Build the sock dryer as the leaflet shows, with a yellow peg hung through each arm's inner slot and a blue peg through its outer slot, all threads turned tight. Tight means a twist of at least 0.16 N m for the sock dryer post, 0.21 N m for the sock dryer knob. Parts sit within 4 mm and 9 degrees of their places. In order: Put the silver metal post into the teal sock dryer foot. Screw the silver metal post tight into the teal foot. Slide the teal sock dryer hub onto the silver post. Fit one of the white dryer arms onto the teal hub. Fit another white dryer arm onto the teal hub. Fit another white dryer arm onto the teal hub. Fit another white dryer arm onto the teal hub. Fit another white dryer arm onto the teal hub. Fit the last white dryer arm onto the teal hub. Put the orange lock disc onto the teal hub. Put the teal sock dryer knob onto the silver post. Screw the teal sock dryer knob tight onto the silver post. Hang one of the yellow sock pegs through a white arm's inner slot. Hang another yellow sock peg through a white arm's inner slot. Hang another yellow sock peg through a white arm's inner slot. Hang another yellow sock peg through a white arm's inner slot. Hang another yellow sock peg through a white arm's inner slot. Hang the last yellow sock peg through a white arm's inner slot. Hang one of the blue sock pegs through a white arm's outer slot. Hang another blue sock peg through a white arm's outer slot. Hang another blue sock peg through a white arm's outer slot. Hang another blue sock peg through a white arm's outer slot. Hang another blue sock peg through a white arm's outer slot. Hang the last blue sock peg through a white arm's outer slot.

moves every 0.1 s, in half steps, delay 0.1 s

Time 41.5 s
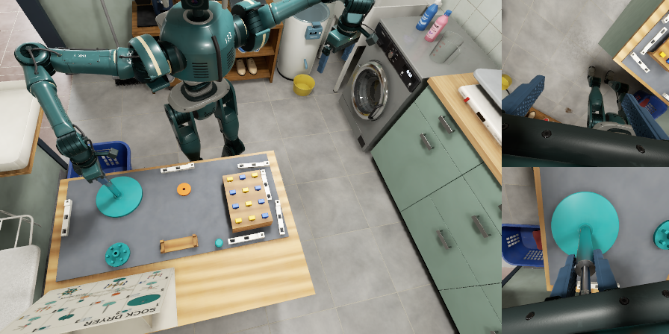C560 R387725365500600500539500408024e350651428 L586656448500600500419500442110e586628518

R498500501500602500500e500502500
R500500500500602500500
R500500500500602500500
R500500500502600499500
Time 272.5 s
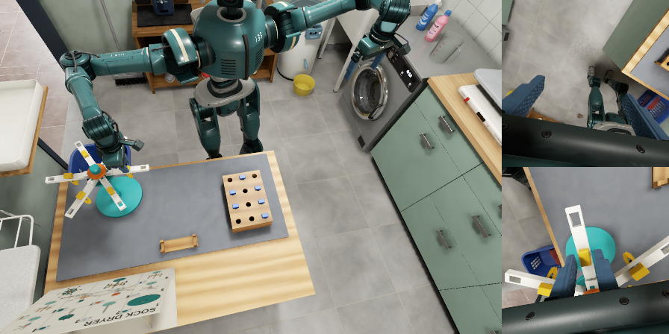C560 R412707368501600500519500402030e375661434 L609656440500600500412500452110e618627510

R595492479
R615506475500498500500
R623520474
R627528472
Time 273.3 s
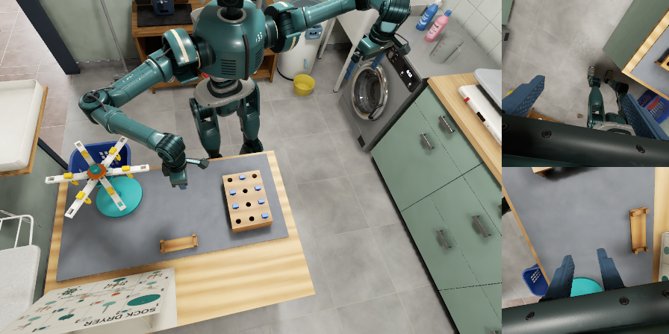C560 R463715357500600500520500402033e397667398 L609656440500600500412500452110e618628510

R627548472500498500500e606522436
R626550470e608524448
R628550470e616526457
R629550472
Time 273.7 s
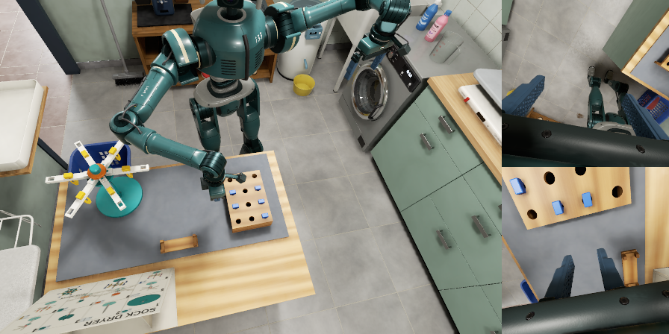C560 R492726351500600501521501402033e421672384 L609656440500600500412500452110e618628510

R629548472497498499500
R626546470
R616540472
R602536476
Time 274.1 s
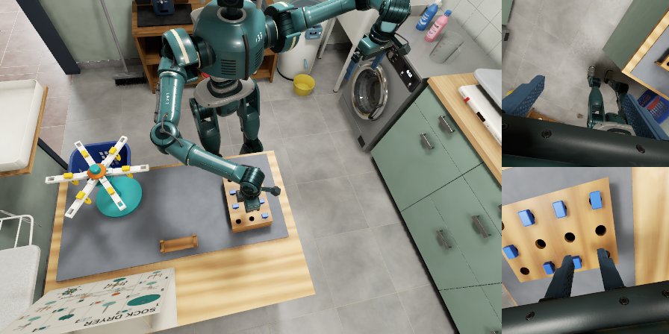C560 R520736346500600501522501402033e450677379 L609656440500600500412500452110e618628510

R574528481
R546520486
R520510492
R505504496
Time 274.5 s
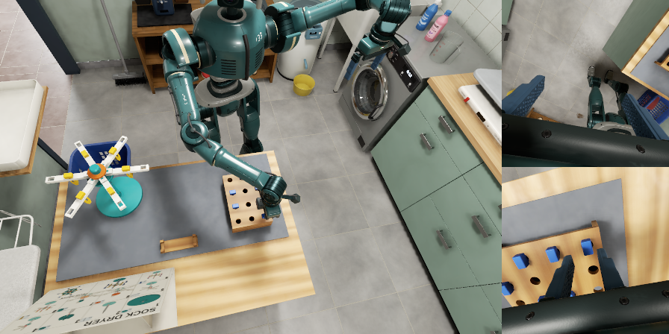C560 R535742343500600500522500402033e471679383 L609656440500600500412500452110e618628510

hold
hold
R499510498
R497522497500498500500
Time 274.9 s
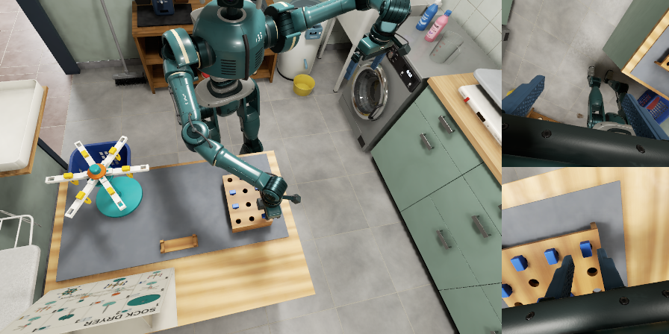C560 R535742342500600500522500402033e472679383 L609656440500600500412500452110e618628510

R497532497
R499534498
R500530500
R500522500
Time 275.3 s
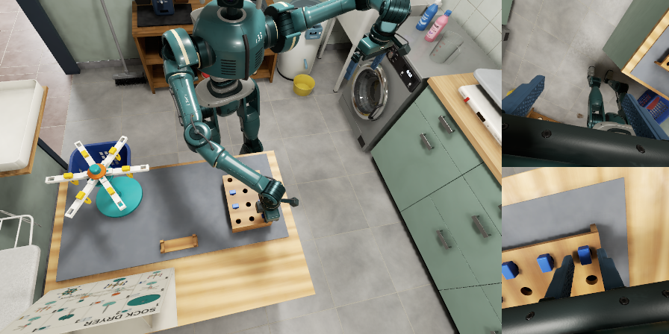C560 R535749342500600500523500403033e473682384 L609656440500600500412500452110e618628510

R500512500
R500506500
hold
hold
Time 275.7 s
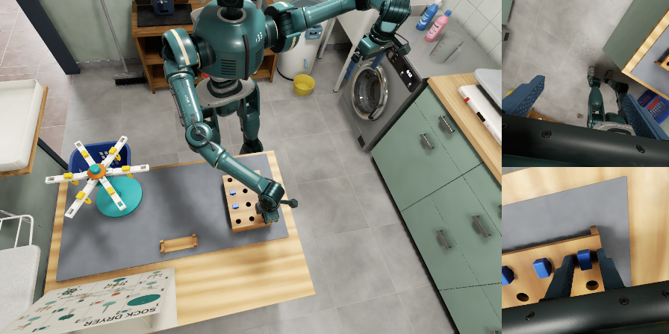C560 R535752342500600500523500403033e474683385 L609656440500600500412500452110e618628510

R499498498502500499466
hold
hold
hold
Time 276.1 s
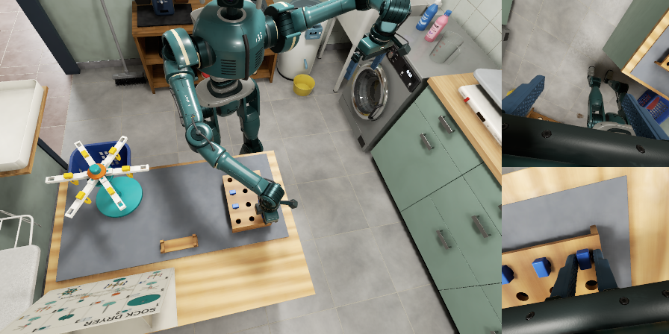C560 R535751342500600501523501403019e474683385 L609656440500600500412500452110e618628510

hold
hold
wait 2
R500480500
R500458500
